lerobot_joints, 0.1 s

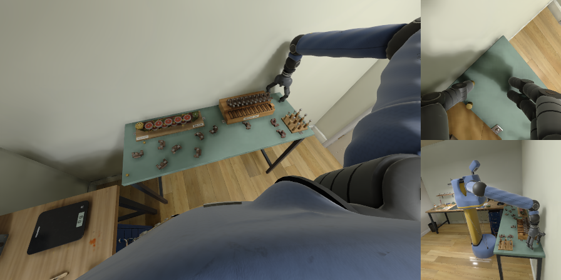R joints 98 59 -124 71 -63 11 -121, 796 -716 827, 4 0 -100, -72 -70 -2, 72, tips 0 -48 176, 15 46 178, -15 46 178. Torso joints 730. Base. Head -16 57. Camera 123 -28 1532, 52 -14 -84, -27 -96 0
{"j1.pos": 97.7, "j2.pos": 59.5, "j3.pos": -124.0, "j4.pos": 70.6, "j5.pos": -63.0, "j6.pos": 11.5, "j7.pos": -120.9, "grip.pos": 47, "thumb_x.pos": 0.0, "thumb_y.pos": -48.0, "thumb_z.pos": 176.5, "index_x.pos": 15.2, "index_y.pos": 46.3, "index_z.pos": 177.8, "middle_x.pos": -15.2, "middle_y.pos": 46.0, "middle_z.pos": 178.3, "t1.pos": 730.0, "forward.pos": 0.0, "left.pos": 0.0, "turn_left.pos": 0.0, "pan.pos": -15.9, "tilt.pos": 57.0}

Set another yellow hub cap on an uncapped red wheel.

{"j1.pos": 97.7, "j2.pos": 59.6, "j3.pos": -124.4, "j4.pos": 70.3, "j5.pos": -63.9, "j6.pos": 11.8, "j7.pos": -121.5, "grip.pos": 47, "thumb_x.pos": 0.0, "thumb_y.pos": -47.2, "thumb_z.pos": 175.8, "index_x.pos": 15.2, "index_y.pos": 46.1, "index_z.pos": 177.9, "middle_x.pos": -15.2, "middle_y.pos": 45.7, "middle_z.pos": 177.5, "t1.pos": 729.8, "forward.pos": 0.0, "left.pos": 0.0, "turn_left.pos": 0.0, "pan.pos": -15.9, "tilt.pos": 57.0}
